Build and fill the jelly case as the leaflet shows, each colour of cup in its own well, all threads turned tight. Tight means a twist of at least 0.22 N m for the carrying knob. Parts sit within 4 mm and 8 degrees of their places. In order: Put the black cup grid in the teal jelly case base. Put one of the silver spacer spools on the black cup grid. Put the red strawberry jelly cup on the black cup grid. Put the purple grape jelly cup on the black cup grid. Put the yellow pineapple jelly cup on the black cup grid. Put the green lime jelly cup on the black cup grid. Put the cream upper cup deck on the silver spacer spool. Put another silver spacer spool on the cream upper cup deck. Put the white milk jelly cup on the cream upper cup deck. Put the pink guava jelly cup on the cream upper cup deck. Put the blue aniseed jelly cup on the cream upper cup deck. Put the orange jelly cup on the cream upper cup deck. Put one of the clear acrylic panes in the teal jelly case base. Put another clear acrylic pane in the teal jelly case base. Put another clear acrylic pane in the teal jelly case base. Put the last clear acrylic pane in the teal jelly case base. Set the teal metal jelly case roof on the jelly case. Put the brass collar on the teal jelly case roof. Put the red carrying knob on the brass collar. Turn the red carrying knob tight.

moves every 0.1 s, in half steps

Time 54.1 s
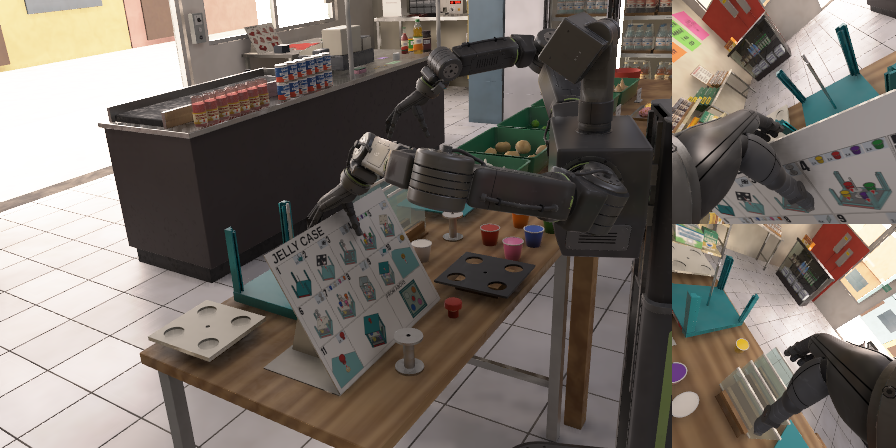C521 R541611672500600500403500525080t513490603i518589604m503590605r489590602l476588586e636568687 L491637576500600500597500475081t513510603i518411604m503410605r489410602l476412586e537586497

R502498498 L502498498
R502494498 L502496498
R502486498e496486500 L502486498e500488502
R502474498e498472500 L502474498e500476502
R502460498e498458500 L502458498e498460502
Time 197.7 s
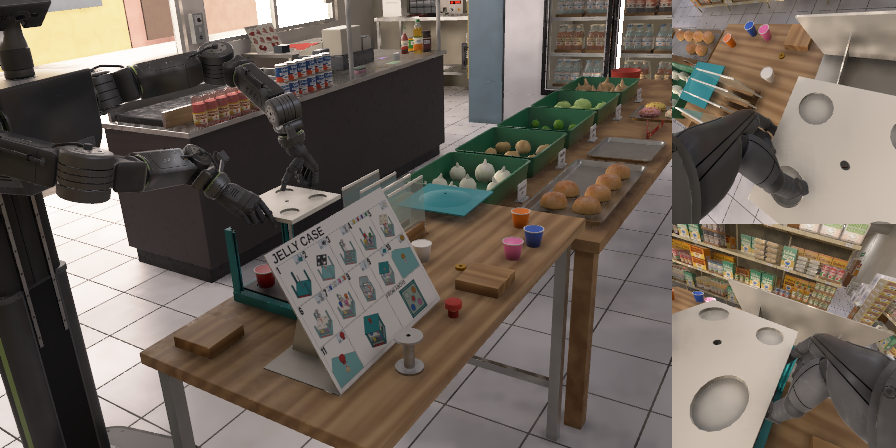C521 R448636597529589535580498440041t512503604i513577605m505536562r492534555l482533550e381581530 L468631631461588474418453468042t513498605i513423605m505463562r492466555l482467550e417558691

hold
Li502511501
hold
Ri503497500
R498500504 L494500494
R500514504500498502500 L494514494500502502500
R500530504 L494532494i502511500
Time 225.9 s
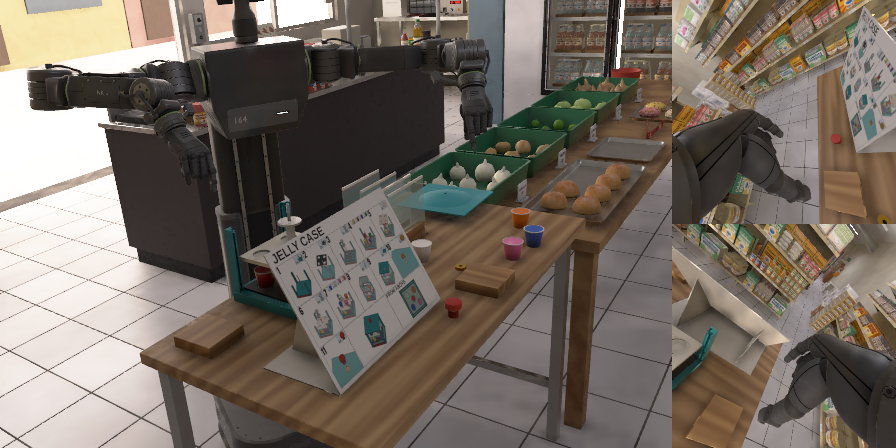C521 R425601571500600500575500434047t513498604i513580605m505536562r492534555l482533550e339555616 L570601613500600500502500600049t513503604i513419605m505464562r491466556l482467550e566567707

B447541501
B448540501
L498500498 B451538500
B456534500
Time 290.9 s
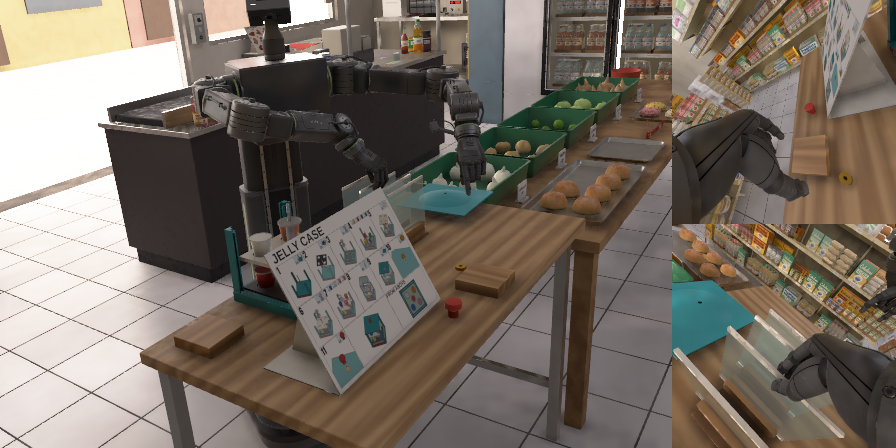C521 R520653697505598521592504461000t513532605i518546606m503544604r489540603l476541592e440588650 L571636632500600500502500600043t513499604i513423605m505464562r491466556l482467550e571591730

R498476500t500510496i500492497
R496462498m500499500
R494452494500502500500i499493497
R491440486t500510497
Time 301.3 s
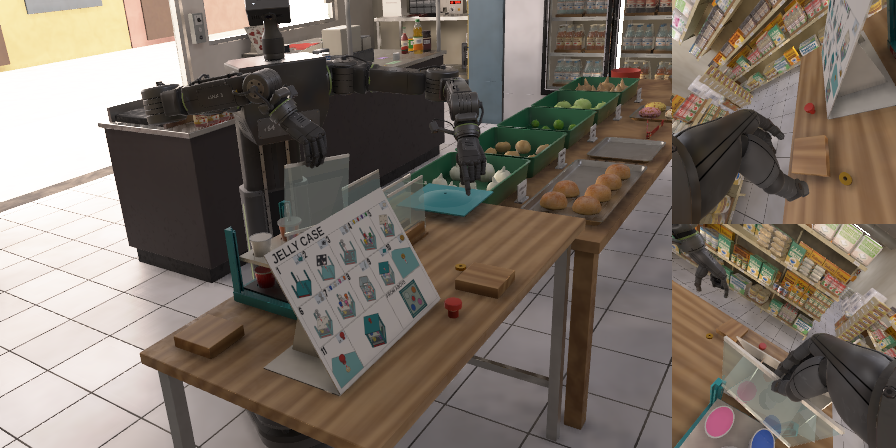C521 R483605605512598517580501440000t513532605i518545606m503544605r490541603l476541592e392573643 L571636632500600500502500600043t513499604i513423605m505464562r491466556l482467550e571590730

R512498499498492500500e520498497
R512498499498490498500e520500497
R510498496500486498500
R508500494500484500500
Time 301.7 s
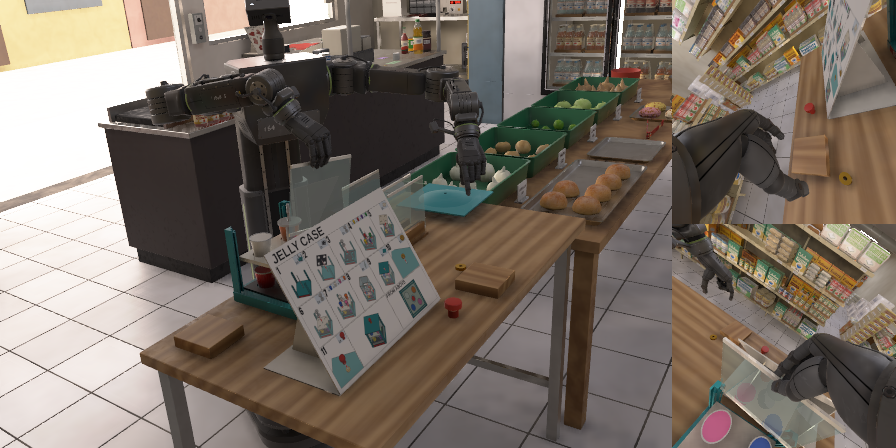C521 R485605604511598518584500445000t513532605i518545606m503544605r490541603l476541592e394573643 L571636632500600500502500600043t513499604i513423605m505464562r491466556l482467550e571590730

R508498494500482500500
R508498494500484500500
R508498494500484500500
R504502496500488500500
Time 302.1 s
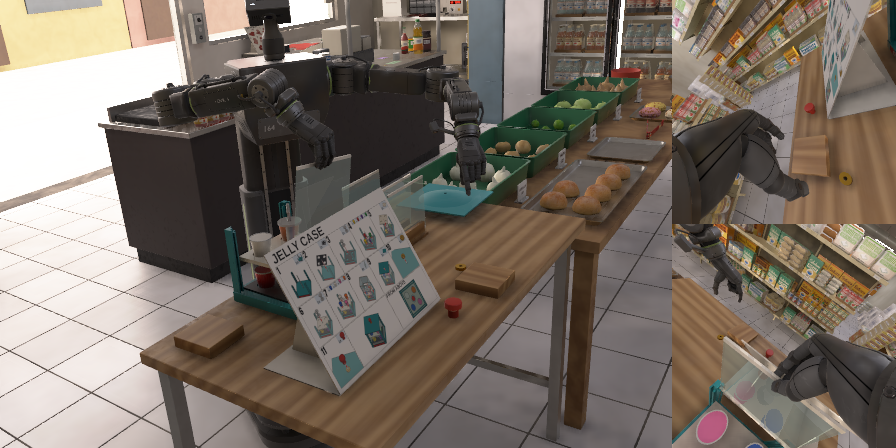C521 R487605602509598519589501454000t513532605i518545606m503544605r490541603l476541592e398575642 L571636632500600500502500600043t513499604i513423605m505464562r491466556l482467550e571590730

R502504498
R498508500
R496508502
R494510504
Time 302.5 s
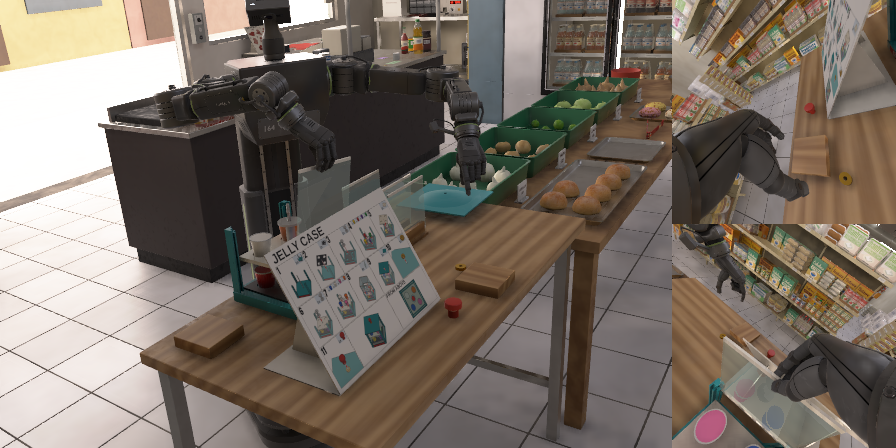C521 R487606602509598519590501456000t513532605i518545606m503544605r490541603l476541592e399576642 L571636632500600500502500600043t513499604i513423605m505464562r491466556l482467550e571590730

R492510504
R492510504
hold
hold
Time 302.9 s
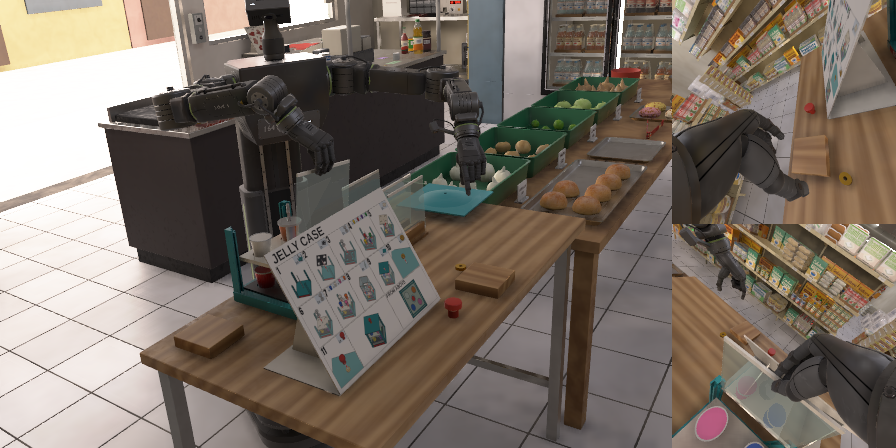C521 R486608602509598519590501456000t513532605i518545606m503544605r490541603l476541592e398577642 L571636632500600500502500600043t513499604i513423605m505464562r491466556l482467550e571590730

hold
R498492502
R498484502
R498476502
R498472504500502500500
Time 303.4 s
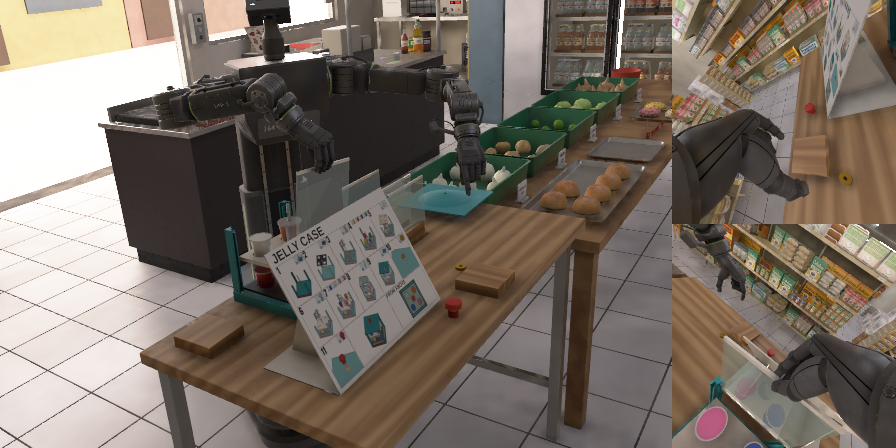C521 R486606602509598519590501456000t513532605i518545606m503544605r490541603l476541592e398576642 L571636632500600500502500600043t513499604i513423605m505464562r491466556l482467550e571590730

R496470506500504500500
R492472506500506500500
R490478508500508500500
R488482507500512500500
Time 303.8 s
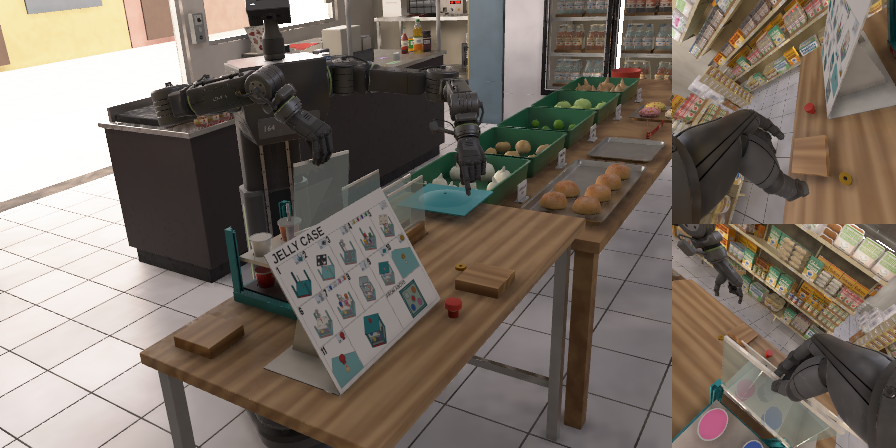C521 R485602602509598519588501453000t513532605i518545606m503544605r490541603l476541592e397574642 L571636632500600500502500600043t513499604i513423605m505464562r491466556l482467550e571590730

R484488509498516500500
R481492511500518500500
R481496511500518500500e478486505
R483498511500516500500
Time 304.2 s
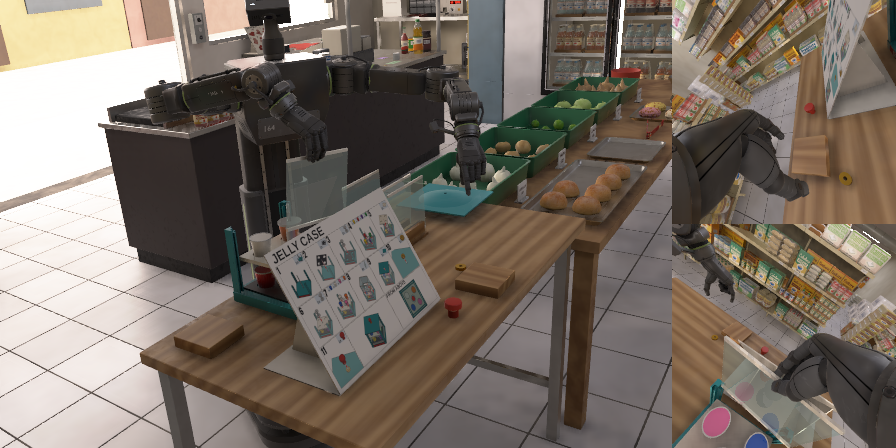C521 R483601604511598518583501444000t513532605i518545606m503544605r490541603l476541592e393572643 L571636632500600500502500600043t513499604i513423605m505464562r491466556l482467550e571590730

R486500509500514500500
R488500507500512500500
hold
R494498504
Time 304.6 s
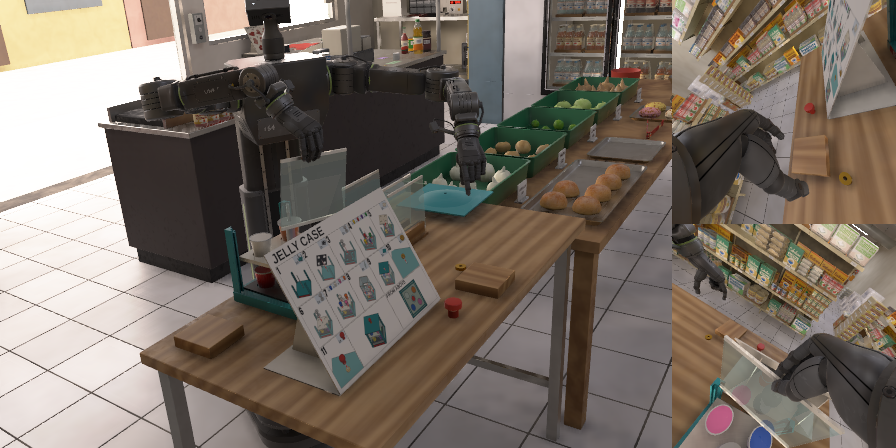C521 R481601605512598517579501438000t513532605i518545606m503544605r490541603l476541592e390571644 L571636632500600500502500600043t513499604i513423605m505464562r491466556l482467550e571590730

hold
hold
hold
R498500502
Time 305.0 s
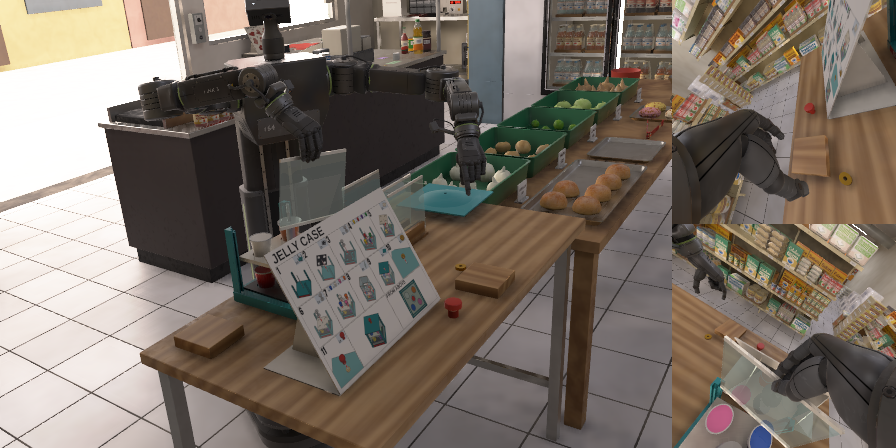C521 R480601605512598517578501438000t513532605i518545606m503544605r490541603l476541592e390571644 L571636632500600500502500600043t513499604i513423605m505464562r491466556l482467550e571590730

R498504500
R498508498500498500500
R498510498
R498510498
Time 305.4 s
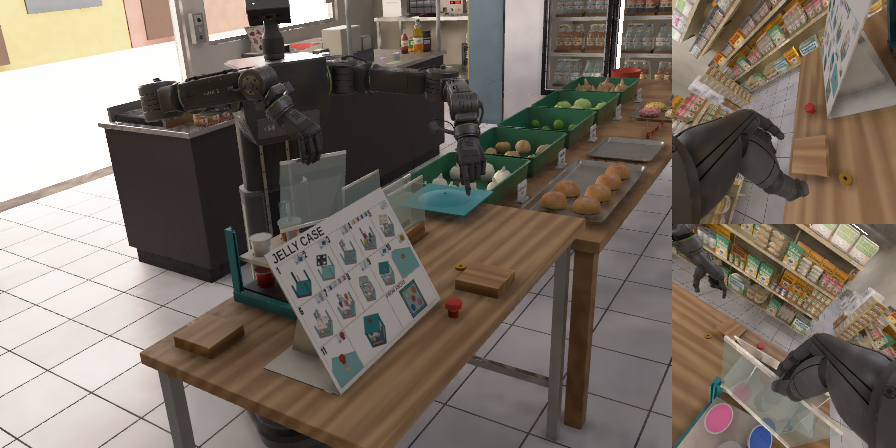C521 R480603604512598517579501439000t513532605i518545606m503544605r490541603l476541592e390572644 L571636632500600500502500600043t513499604i513423605m505464562r491466556l482467550e571590730

R498512500
R500512500
R502512502500498500500
R506510502
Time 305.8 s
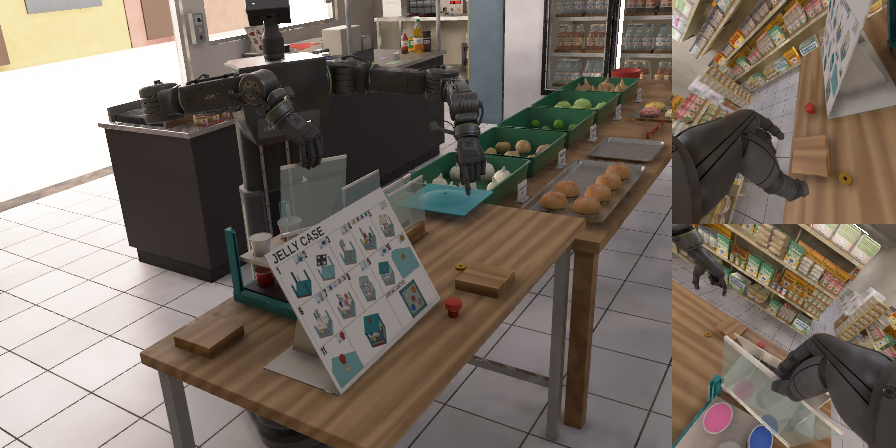C521 R481605604512598517579501439000t513532605i518545606m503544605r490541603l476541592e390573644 L571636632500600500502500600043t513499604i513423605m505464562r491466556l482467550e571590730

R508506502500496500500
R510502500
R512498501498494500500
R512498499498492500500
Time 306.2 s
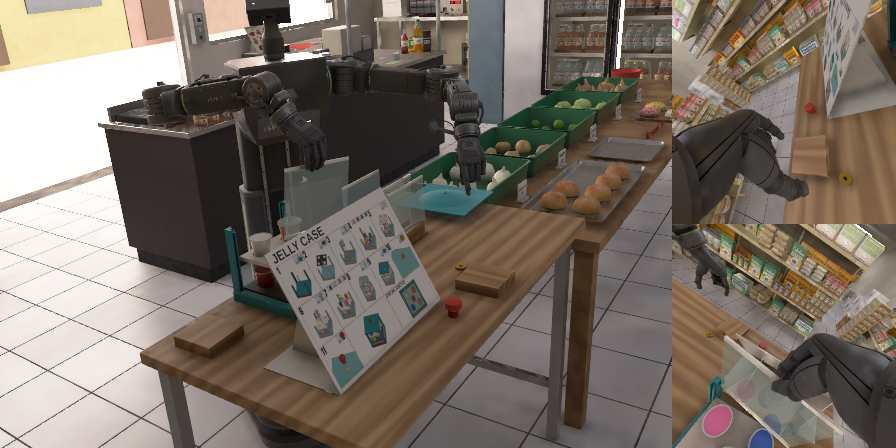C521 R482606604511598517581501441000t513532605i518545606m503544605r490541603l476541592e392573643 L571636632500600500502500600043t513499604i513423605m505464562r491466556l482467550e571590730

R512498499500490500500
R512498497500488500500
R510498494500486498500
R510498494500484498500
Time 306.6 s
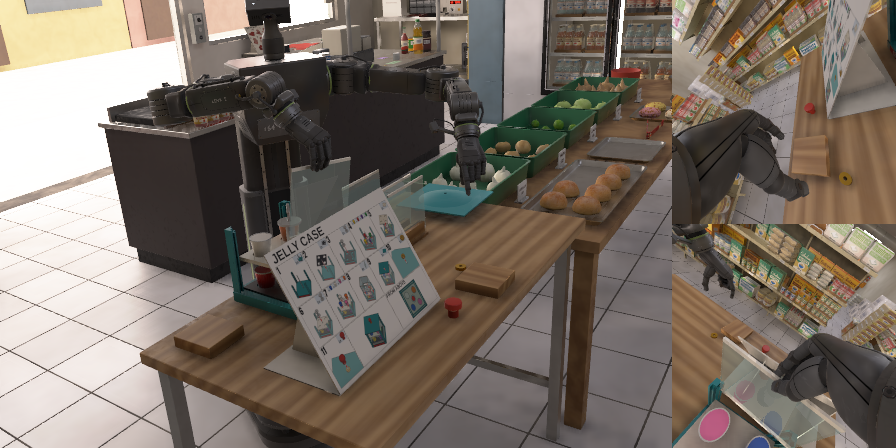C521 R485606602510598518585501447000t513532605i518545606m503544605r490541603l476541592e396574643 L571636632500600500502500600043t513499604i513423605m505464562r491466556l482467550e571590730

R510498494500484500500
R508500496500484500500
R506500496500486500500
R504502498498490500500
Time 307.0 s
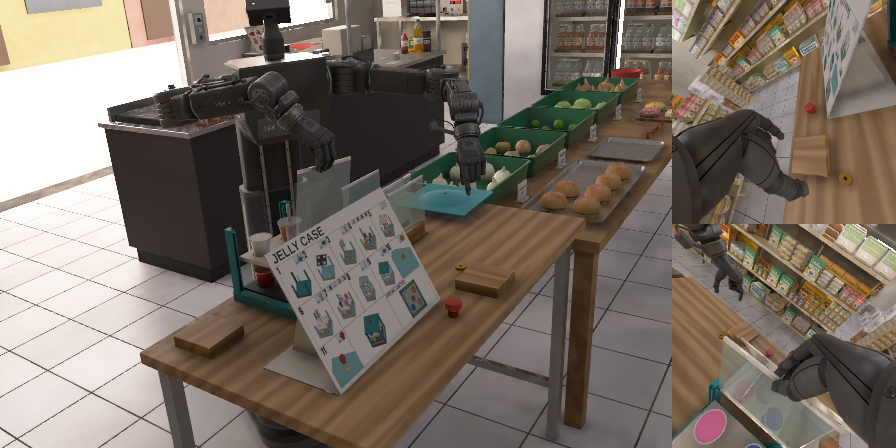C521 R487606601509598519589501455000t513532605i518545606m503544605r490541603l476541592e399576642 L571636632500600500502500600043t513499604i513423605m505464562r491466556l482467550e571590730

R500504498
R496508500
R494510502
R494510504
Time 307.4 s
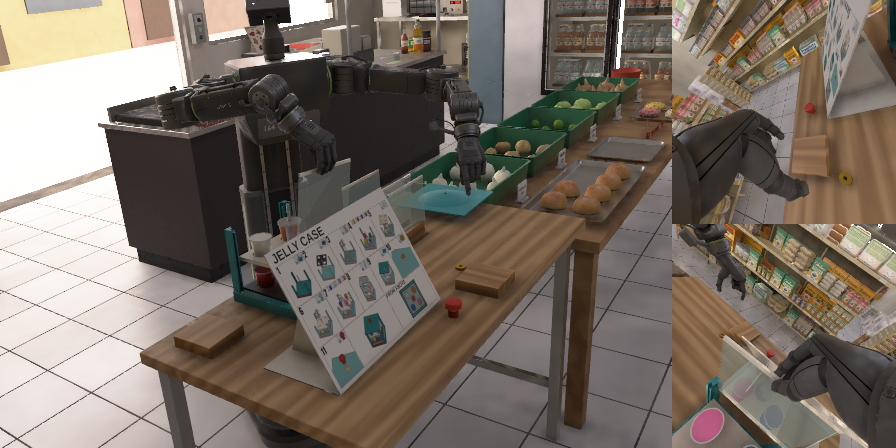C521 R487608601508598519590501457000t513532605i518545606m503544605r490541603l476541592e400577642 L571636632500600500502500600043t513499604i513423605m505464562r491466556l482467550e571590730

R494512504
R494510504
hold
hold
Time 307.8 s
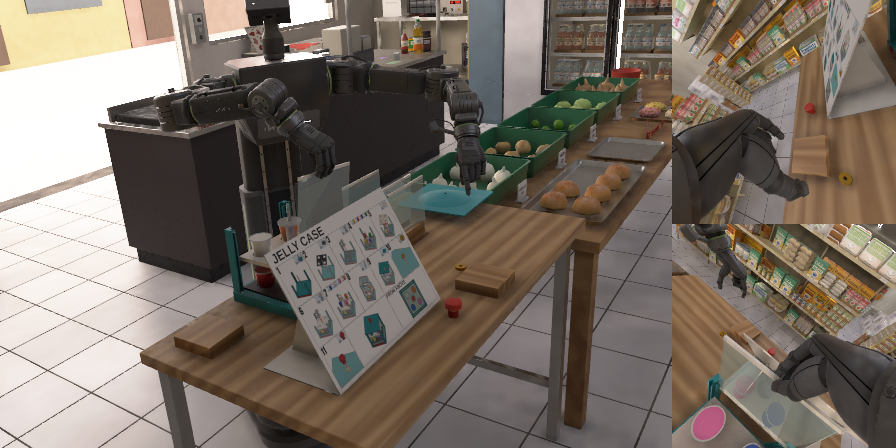C521 R486610601508598519590501457000t513532605i518545606m503544605r490541603l476541592e399578642 L571636632500600500502500600043t513499604i513423605m505464562r491466556l482467550e571590730

hold
hold
R498490502
R498482502
R498474502
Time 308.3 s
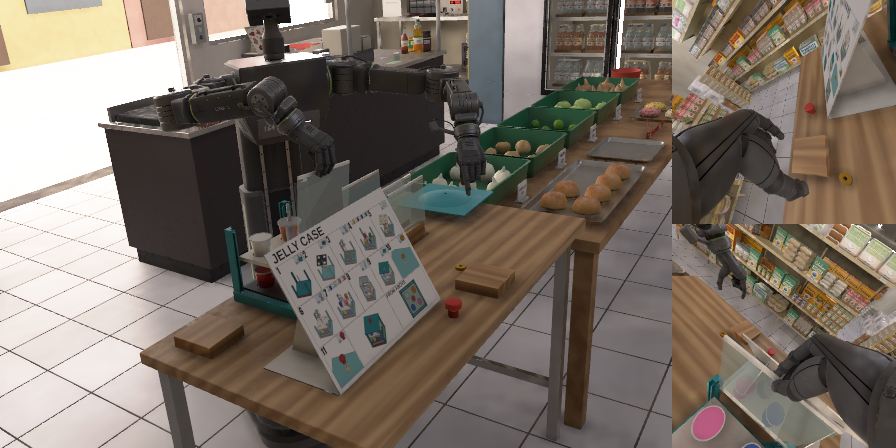C521 R486608601508598519590501457000t513532605i518545606m503544605r490541603l476541592e399577642 L571636632500600500502500600043t513499604i513423605m505464562r491466556l482467550e571590730

R496472504500502500500
R494472504500504500500
R492474506500506500500
R490476508500508500500e492480504
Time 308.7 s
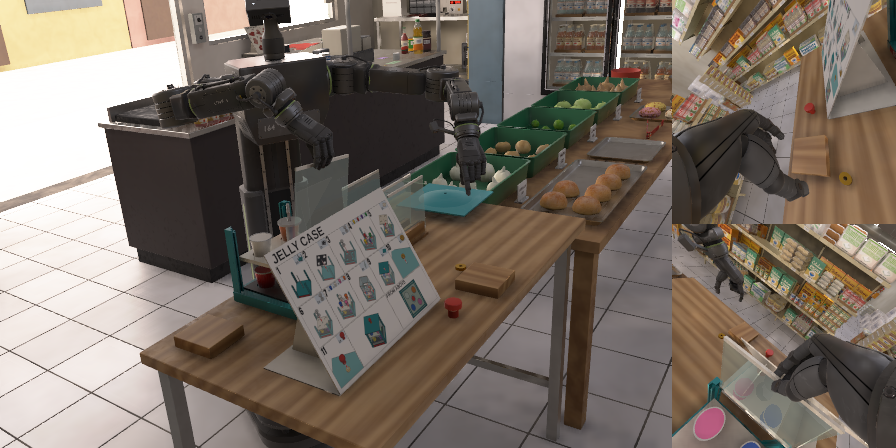C521 R485604601509598519589501455000t513532605i518545606m503544605r490541603l476541592e399575642 L571636632500600500502500600043t513499604i513423605m505464562r491466556l482467550e571590730

R488482507500512500500e488484503
R484488509500514500500e482490503
R481492511500518500500e478496503
R481496511500518500500e476494505
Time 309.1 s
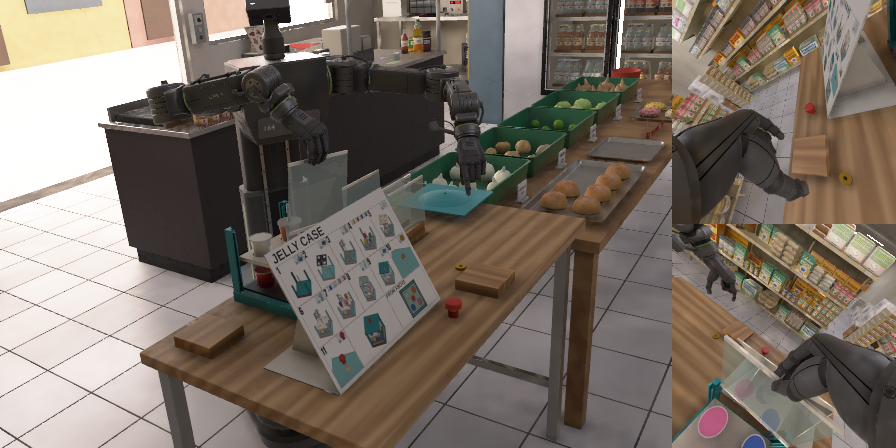C521 R483602602510598518585501447000t513532605i518545606m503544605r490541603l476541592e395573643 L571636632500600500502500600043t513499604i513423605m505464562r491466556l482467550e571590730

R483498511500516500500e482496503
R486500509500514500500e486492503
R488498509500512500500e486498503
Re494496502
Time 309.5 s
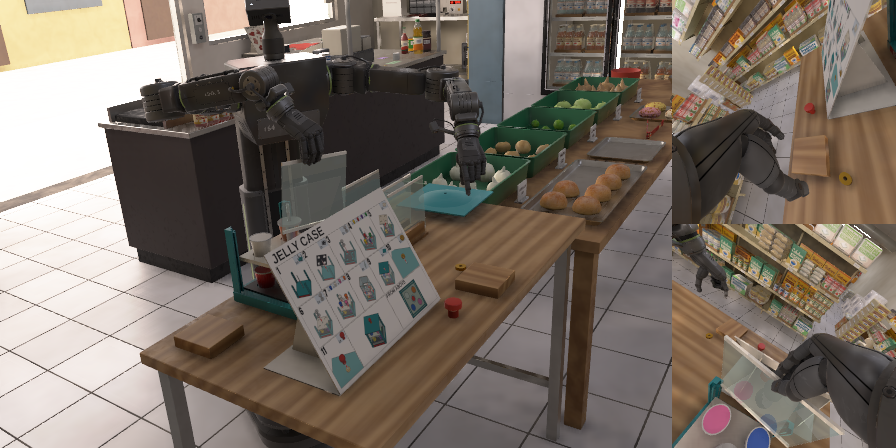C521 R481602604512598517580501440000t513532605i518545606m503544605r490541603l476541592e391572644 L571636632500600500502500600043t513499604i513423605m505464562r491466556l482467550e571590730

hold
hold
R498498502
hold
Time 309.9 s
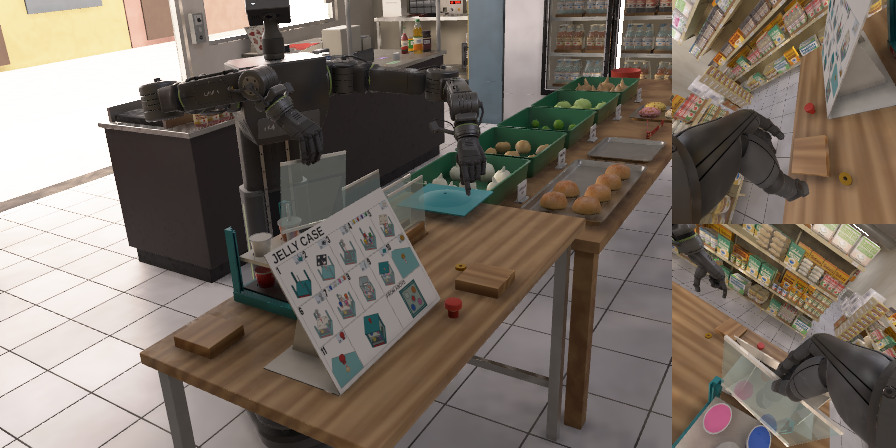C521 R480602604512598517579501439000t513532605i518545606m503544605r490541603l476541592e390571644 L571636632500600500502500600043t513499604i513423605m505464562r491466556l482467550e571590730

hold
R498498504
R498498506
R498500506
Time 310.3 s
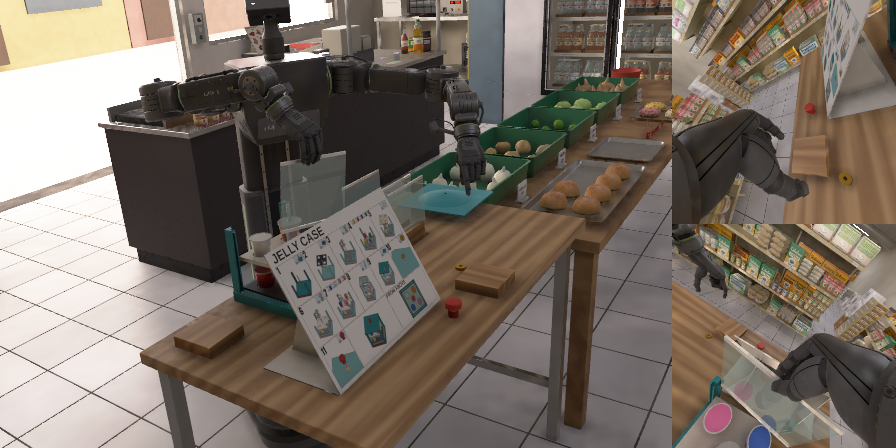C521 R480603604512598517579501439000t513532605i518545606m503544605r490541603l476541592e390571644 L571636632500600500502500600043t513499604i513423605m505464562r491466556l482467550e571590730

R498504504
R498508504
R502510502
R504510502500498500500
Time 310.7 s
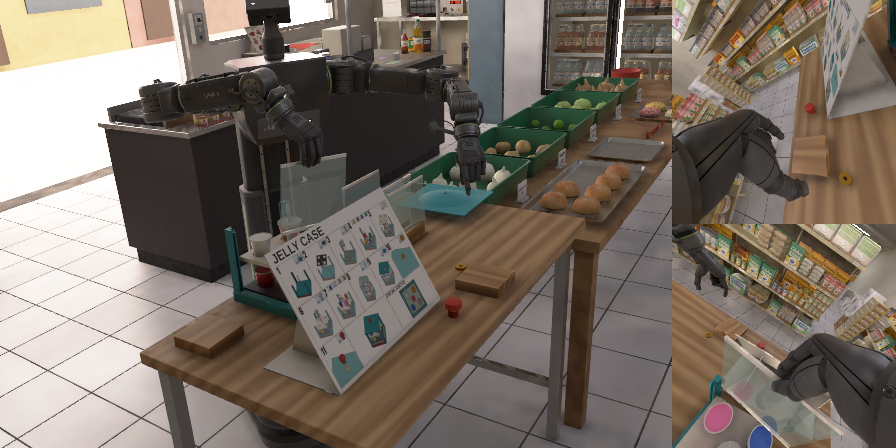C521 R481604604512598517580501439000t513532605i518545606m503544605r490541603l476541592e390572644 L571636632500600500502500600043t513499604i513423605m505464562r491466556l482467550e571590730

R508506500
R512502501500496500500
R514498501500494500500
R512498501500492500500
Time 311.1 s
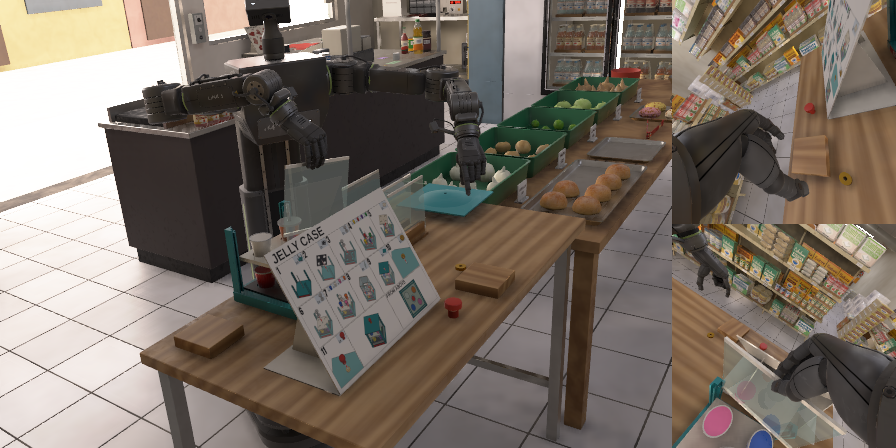C521 R483605604511598518581501442000t513532605i518545606m503544605r490540603l476541592e392573643 L571636632500600500502500600043t513499604i513423605m505464562r491466556l482467550e571590730

R512498499500490500500
R510498496500488498500
R510498494500486498500
R508500494500484500500
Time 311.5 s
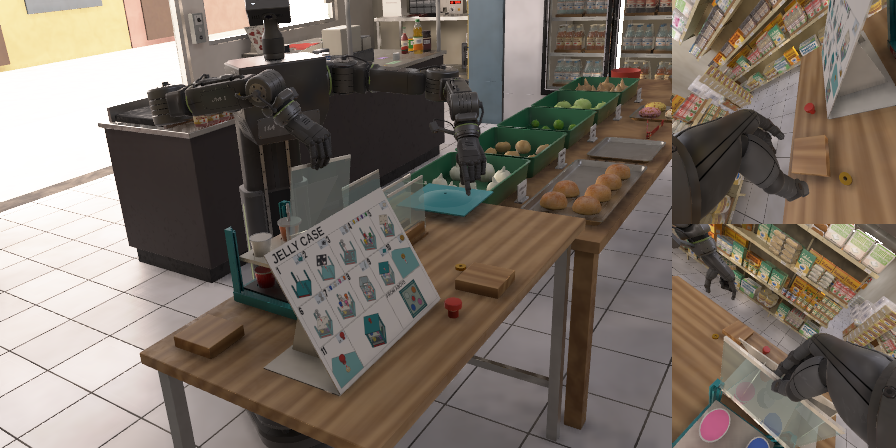C521 R485605603510598519585501448000t513532605i518545606m503544605r490540603l476541592e395574643 L571636632500600500502500600043t513499604i513423605m505464562r491466556l482467550e571590730

R510498496500484500500
R508498494498484500500
R506500496498486500500
R502502496498490500500
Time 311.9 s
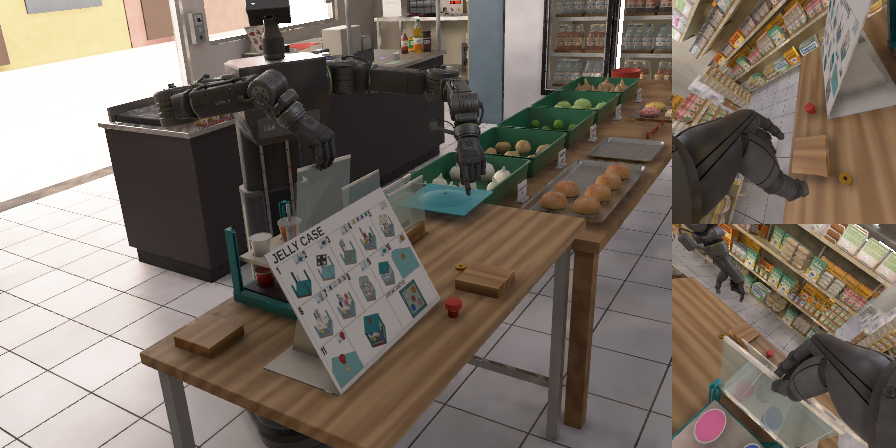C521 R487605602508598519590501456000t513532605i518545606m503544605r490540603l476541592e399575642 L571636632500600500502500600043t513499604i513423605m505464562r491466556l482467550e571590730

R500506498500494500500
R496508502
R494510504500500500500
R494510504
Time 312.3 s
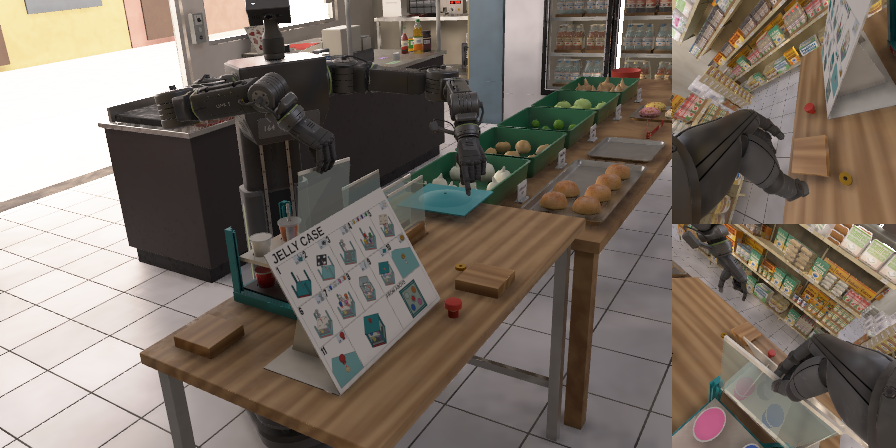C521 R486607601508598519590501457000t513532605i518545606m503544605r490541603l476541592e400576642 L571636632500600500502500600043t513499604i513423605m505464562r491466556l482467550e571590730

R494510504
R494508502
R494506502
R496502502
